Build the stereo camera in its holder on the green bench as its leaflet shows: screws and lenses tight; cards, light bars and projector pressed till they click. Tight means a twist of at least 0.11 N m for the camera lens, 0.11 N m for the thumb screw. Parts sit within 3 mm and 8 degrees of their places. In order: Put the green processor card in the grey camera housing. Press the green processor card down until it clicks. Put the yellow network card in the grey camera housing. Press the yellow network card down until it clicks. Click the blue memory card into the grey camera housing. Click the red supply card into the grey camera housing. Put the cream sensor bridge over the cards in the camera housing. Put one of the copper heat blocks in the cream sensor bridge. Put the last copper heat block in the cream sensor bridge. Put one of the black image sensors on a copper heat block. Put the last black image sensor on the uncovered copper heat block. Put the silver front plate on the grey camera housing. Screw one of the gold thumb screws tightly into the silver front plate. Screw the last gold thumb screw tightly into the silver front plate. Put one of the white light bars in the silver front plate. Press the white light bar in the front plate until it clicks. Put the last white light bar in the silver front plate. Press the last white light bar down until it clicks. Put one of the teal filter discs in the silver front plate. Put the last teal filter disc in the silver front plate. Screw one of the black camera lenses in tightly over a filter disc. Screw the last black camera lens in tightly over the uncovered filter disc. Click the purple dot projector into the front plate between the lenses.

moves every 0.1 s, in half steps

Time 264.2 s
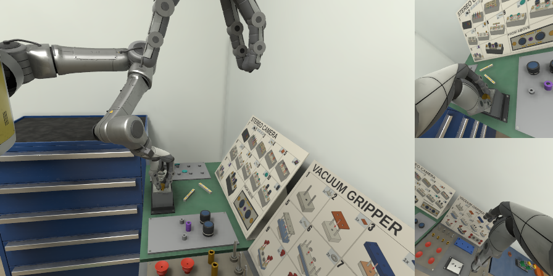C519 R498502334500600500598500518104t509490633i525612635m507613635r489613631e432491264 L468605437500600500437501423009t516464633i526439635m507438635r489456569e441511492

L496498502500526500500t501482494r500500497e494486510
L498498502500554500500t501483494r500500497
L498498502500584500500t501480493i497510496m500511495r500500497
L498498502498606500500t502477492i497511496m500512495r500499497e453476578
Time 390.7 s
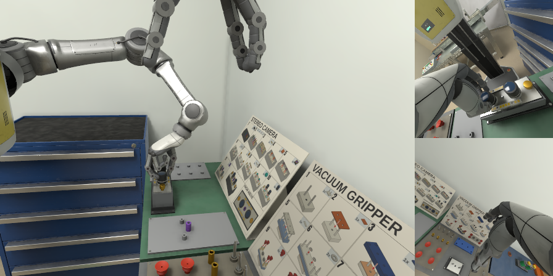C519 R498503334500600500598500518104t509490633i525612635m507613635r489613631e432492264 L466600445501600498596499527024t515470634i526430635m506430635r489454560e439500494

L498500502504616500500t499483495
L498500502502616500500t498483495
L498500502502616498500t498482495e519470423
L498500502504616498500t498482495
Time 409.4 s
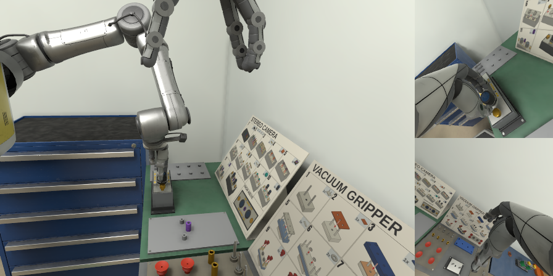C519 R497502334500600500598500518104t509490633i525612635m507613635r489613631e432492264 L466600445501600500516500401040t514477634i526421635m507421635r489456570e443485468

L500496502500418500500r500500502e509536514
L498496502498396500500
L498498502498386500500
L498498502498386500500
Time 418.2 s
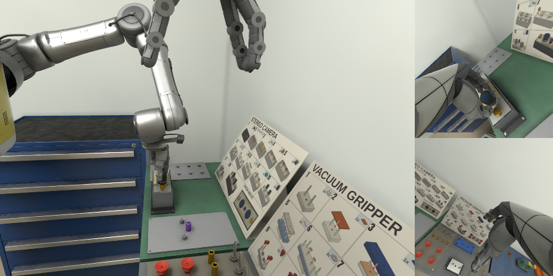C519 R498502334500600500598500518104t509490633i525612635m507613635r489613631e432492264 L466600445500600500503500400042t514479634i526420635m506420635r489457569e443485469

Li500501500r500500503
hold
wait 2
L498498502500472500500
L498498502500450500500t500499500i500501500m500502500
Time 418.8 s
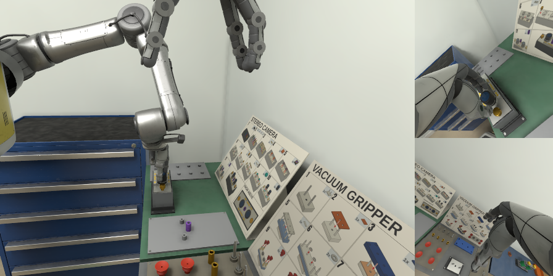C519 R498502334500600500598500518104t509490633i525612635m507613635r489613631e432492264 L466600445500600500505500400042t514479634i526421635m506420635r489457571e444486469

L498500502500462500500t501496500i500504500m500505500
L498500502498486500500
Lt501496500i500504500m500505500
L496498500t501497500i500504500m500505500
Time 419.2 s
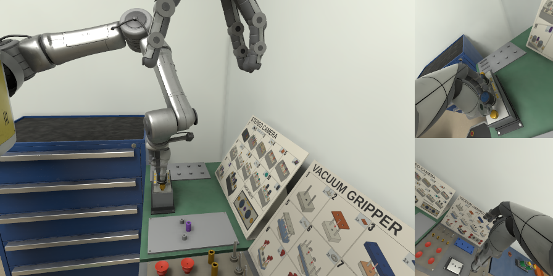C519 R498503334500600500598500518104t509490633i525612635m507613635r489613631e432492264 L466600445500600499527499404033t514475634i526425635m506425635r489457571e444488470

Lt500497500i500504500m500505500
Lt500497500i500504500m500505500
Lt500497500i500504500m501500500
Lt501497500i500499500
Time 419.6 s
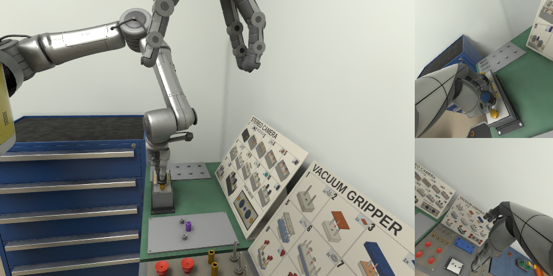C519 R498502334500600500598500518104t509490633i525612635m507613635r489613631e432492264 L466600445500600499527499404027t515472634i526429636m507429636r489457571e444488470

Lt500496499i499502499m500504498
Lt501485496i499508498m499510497r500500498
Lt502476492i498514496m499514494r500500497
Lt502474491i498514496m499515494r500500497
Lt502474491i498514496r500500497
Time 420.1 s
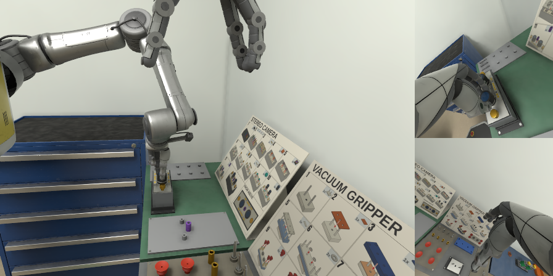C519 R498502334500600500598500518104t509490633i525612635m507613635r489613631e432492264 L466600445500600499527499404023t515470633i526430635m506431635r489457568e444488470

Lt502474492r500500497
Lt502474491r500500497
Lt502474491r500499497
L498498502500506500500t502474491r500499497
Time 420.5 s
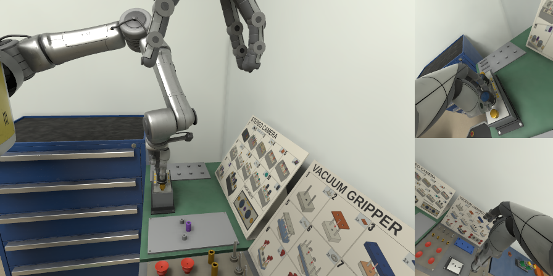C519 R498502334500600500598500518104t509490633i525612635m507613635r489613631e432492264 L466600445500600499526499404023t515470634i526430635m506431635r489456564e444488470

L498498502500514500500t502474491r500499497
L498498502500522498500t502474491
L498498502500528498500t502474491r500499498
L498498502500526500500t502474491m501513495
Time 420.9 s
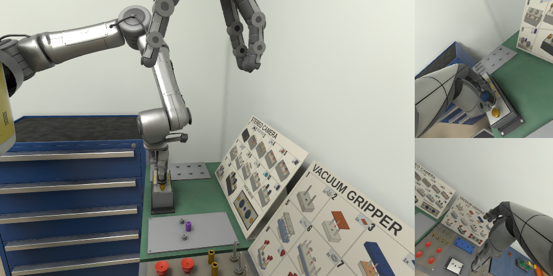C519 R498502334500600500598500518104t509490633i525612635m507613635r489613631e432492264 L466600445501600499510499401023t515469634i526430635m505431635r489455561e444486470

L496498502500520500500t501474491r499498499
L496498502500512500500t501474491
Lt501474491
Lt501474491
Lt501474491
Lt501474491
Lt501474491
Lt501474491
Lt501474491
Lt500480494i498511497m500509497
Lt500493498i499504499m500503499
Lt500501500i500499500m500499500
hold
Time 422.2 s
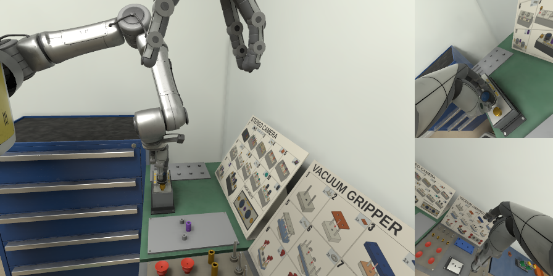C519 R497502334500600500598500518104t509490633i525612635m507613635r489613631e432492264 L466600445500600500504500400026t515472634i526428636m506430635r488453560e443485469

Li500499500
L498500500500502500500t500500499m500499500
Lt500502500i500497500m500497500
L498498502t499506500i500494500m500492500r500501503
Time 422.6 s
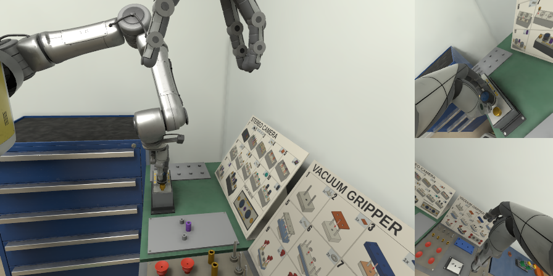C519 R498502334500600500598500518104t509490633i525612635m507613635r489613631e432492264 L466600445500600500503500400029t515472633i526427636m506428635r488453560e444485469

Lt499507501i500494500m501490500r501503507
Lt499504501m501494500r501503507
Lt500501500i500498500r500502506
Lr500501504
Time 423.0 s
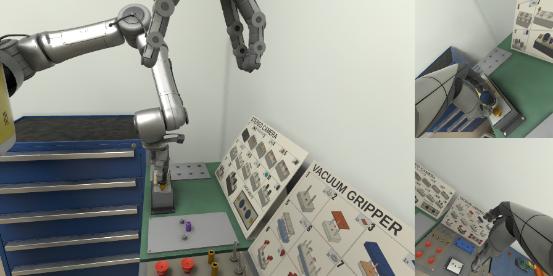C519 R498502334500600500598500518104t509490633i525612635m507613635r489613631e432492264 L466600445500600500503500400041t514478634i526421636m507420635r489457569e443485469

Lr500500503
hold
hold
L496486502
L496474502e494480498
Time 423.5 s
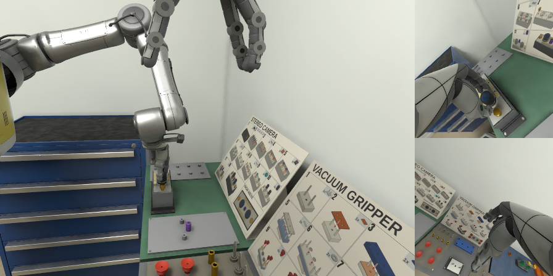C519 R498502334500600500598500518104t509490633i525612635m507613635r489613631e432492264 L466600445500600500503500400041t514478634i526420636m507420635r489456571e443485469

L498470500
L498474500
L498484502
hold
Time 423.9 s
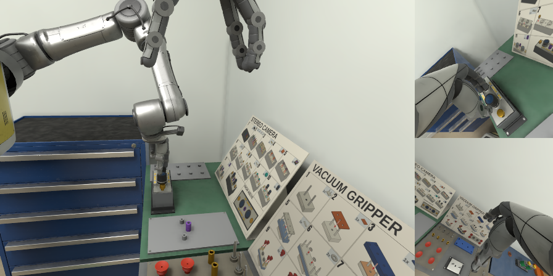C519 R497502334500600500598500518104t509490633i525612635m507613635r489613631e432492264 L466594445500600500503500400041t514478634i526420636m507420635r489456571e442480470

hold
hold
hold
L496498500t499504501i499495501m500505498
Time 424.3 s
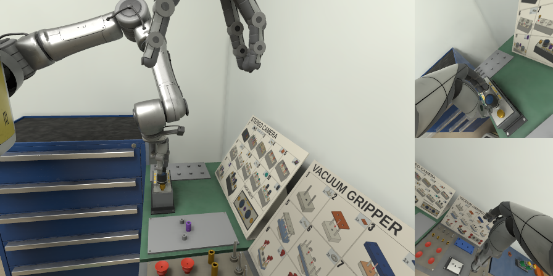C519 R498502334500600500598500518104t509490633i525612635m507613635r489613631e432492264 L466594445500600500503500400041t514478634i526420636m507420635r489456571e442480470

Lt498513502i497484502m499519486
Lt496524501i493475500m499531465
Lt496526498i493476498m500525456
Lt497518497i494484497m501511464
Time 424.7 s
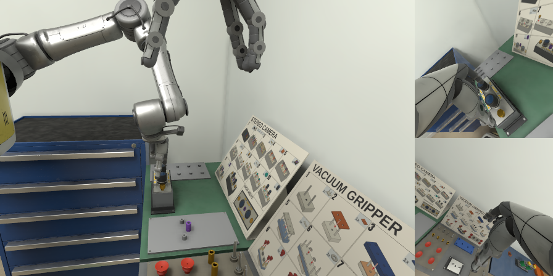C519 R498502334500600500598500518104t509490633i525612635m507613635r489613631e432492264 L466594445500600500503500400066t510504634i518392636m506453593r489456571e442480470

Lm501503484
Lm501501494
Lm500500496
L498496502t501496501i500502501m500499497
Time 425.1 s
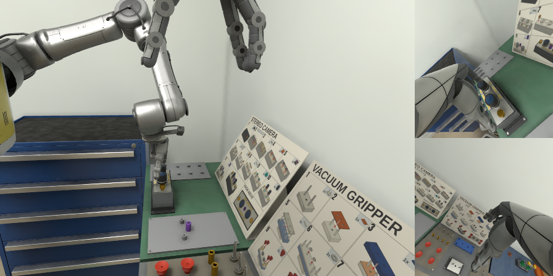C519 R498502334500600500598500518104t509490633i525612635m507613635r489613631e432492264 L466594445500600500503500400072t509509633i517390635m507453581r489456571e442480470

L500486498500496500500t501493501i500505501
L504476492500492500500t502490500i500508500
L513480480500488500500t502490500i500509500
L519492469500484500500t502490500i500510500
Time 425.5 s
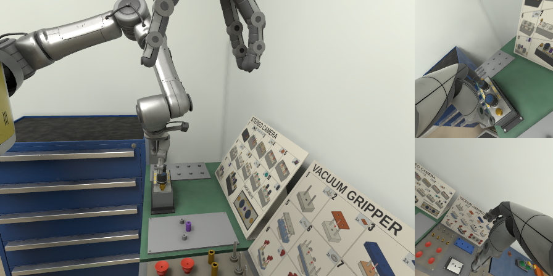C519 R497502334500600500598500518104t509490633i525612635m507613635r489613631e432492264 L468591442500600500510500400054t511497634i517400636m507453580r489456571e441479469

L525504461500478500500t502490500i500510500
L526510457500476500500t502490500i500510500
L528516457500474498500t502490500i500510500
L527518459500472498500t502490500i500511500
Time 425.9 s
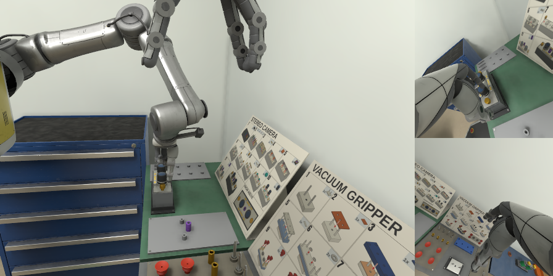C519 R498503334500600500598500518104t509490633i525612635m507613635r489613631e432492264 L474594433500600501528501404035t513485634i517413636m507453580r489456571e445486461

L525520461498472500500t502491500i500511500
L525520461498472500500t501492500i499511500
L527520461498470498500t501493501i499506500
L527522461500470498500t501493500i500506499
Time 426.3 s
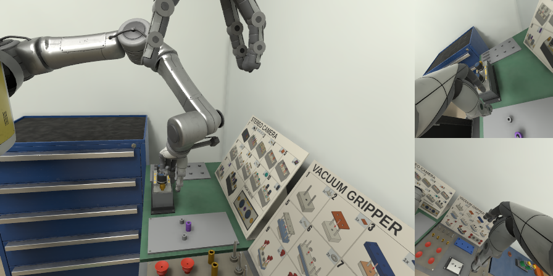C519 R498502334500600500598500518104t509490633i525612635m507613635r489613631e432492264 L480598424500600500549500413019t514475634i516425636m507453580r489456571e448497454

L525524461500472498500t500499500i501507499
L523526461500472498500t500490497i502516496m500500497r500500498
L525526463498472498500t500498500i499501500m499500500r500500501
L525528465498474498500t500494499i500502500m500501500r500500501
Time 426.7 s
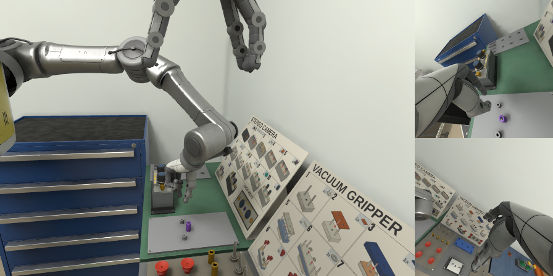C519 R498502334500600500598500518104t509490633i525612635m507613635r489613631e432492264 L485603416500600500564501423007t516468633i517436633m507453579r489456570e449509446

L521532467500476498500t500488497i501508498m500500498r500500498
L519536469500478498500t500502501i500496501m500500501r500500501
L513538476500482498500i499492502r500500501
L505536486498488498500
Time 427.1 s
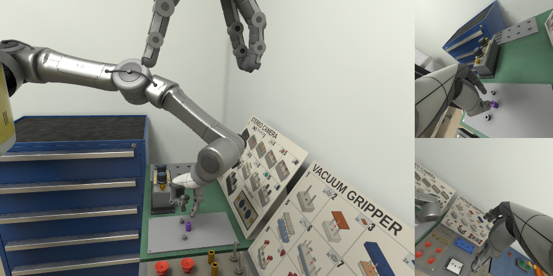C519 R498503334500600500598500518104t509490633i525612635m507613635r489613631e432492264 L490611410499600500576501435009t516467634i517432635m507453580r489457571e448524437

L500522496
L498508502500498498500
hold
hold
hold
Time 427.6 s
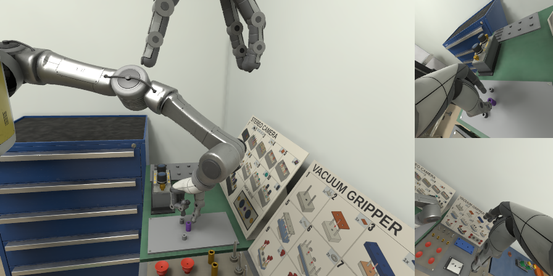C519 R497502334500600500598500518104t509490633i525612635m507613635r489613631e432491264 L491614409500600500578500437013t515470634i517429636m506453581r489456572e448528435

L498512500
L500528500
L498532500
L496524502
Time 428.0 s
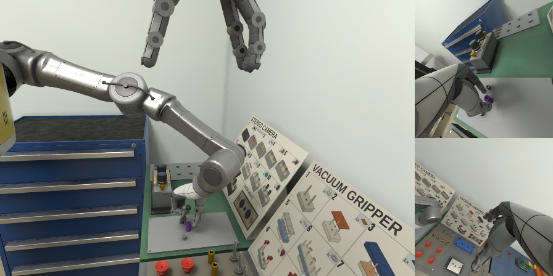C519 R498503334500600500598500518104t509490633i525612635m507613635r489613631e432492264 L491619408500600500578500437013t515470634i517429636m506453581r489456572e446534432

L494512502
hold
hold
L496496504t501497500i500503500
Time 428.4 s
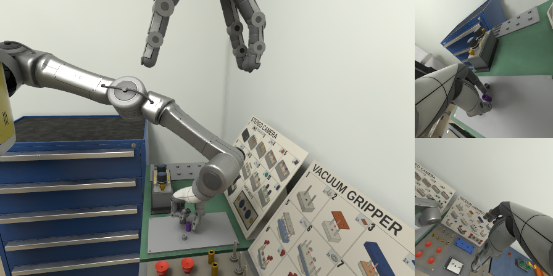C519 R497502334500600500598500518104t509490633i525612635m507613635r489613631e432491264 L491621408500600500578500437013t515470634i517429636m506453581r489456572e446535432

Lt501494500i500506500
Lt501494500i500506500
Lt501495500i500506500
Lt501495500i501506500
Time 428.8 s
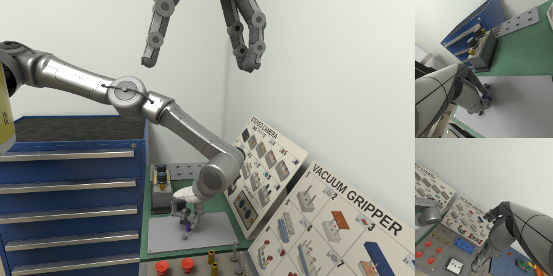C519 R498502334500600500598500518104t509490633i525612635m507613635r489613631e432492264 L491621408500600500578500437004t516464635i517435636m506453581r489456572e446535432

Lt500497499i501505499
Lt501490497i502511496m500500497r500500498
Lt502484494i503516493r500500497
Lt502481493i503517493m500500496r500500497
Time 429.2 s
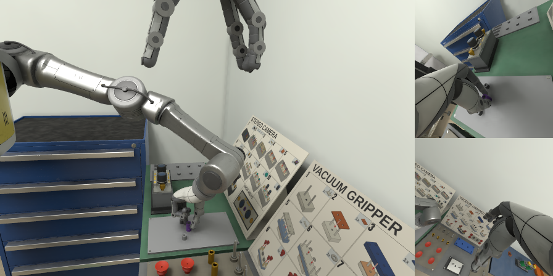C519 R498503334500600500598500518104t509490633i525612635m507613635r489613631e432492264 L491621408500600500578500437002t516463634i518437635m506453578r489456569e446535432

Lt502480493i502518493m500500497r500500497
Lt502481494m500500497r500500497
Lt502481494i503519493m500500497r500500497
Lt502480493m500500497r500500497
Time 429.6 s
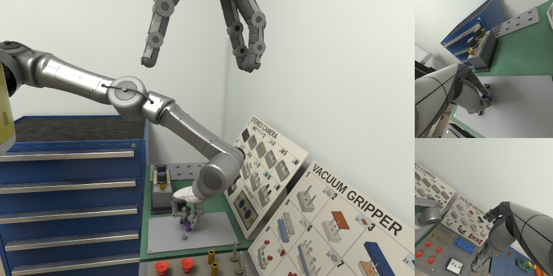C519 R498502334500600500598500518104t509490633i525612635m507613635r489613631e432492264 L491621408500600500578500437002t516463634i517437636m507453574r489456565e446535432

Lt502480493i504520492m500500497r500499497
Lt502480493m500500497r500499497
Lt502480493m500500497r500499497
L494498504t502480493m500500497r500499498
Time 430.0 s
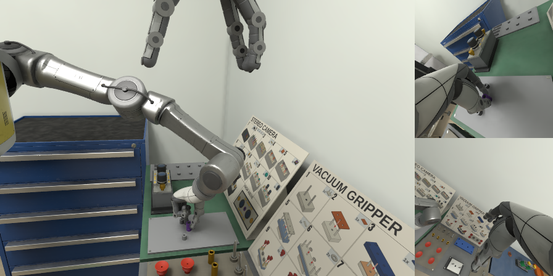C519 R498502334500600500598500518104t509490633i525612635m507613635r489613631e432492264 L491621408500600500578500437001t516463634i520437636m507453570r489455561e446535432

Lt502480493m500499497
Lt503480493i501520492r500498499
hold
hold
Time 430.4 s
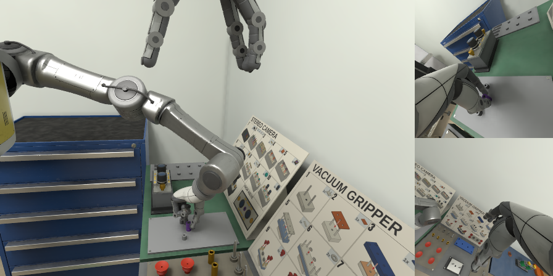C519 R498502334500600500598500518104t509490633i525612635m507613635r489613631e432492264 L491621409500600500578500437002t516463634i518437636m507452568r489453560e446535432

L492478506500496500500e502498512
L488456512500492500500e511476532
L483444525500488500500
L475444537500482500500
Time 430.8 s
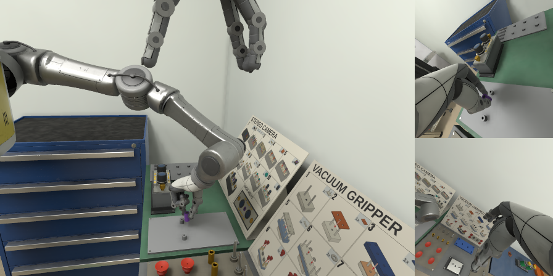C519 R498503334500600500598500518104t509490633i525612635m507613635r489613631e432492264 L489612412501600501582500442002t516463634i518437636m507452568r489453560e448528440

L468442551500476500500
L460442561500472502500
L453444572498466502500
L449448578498462502500
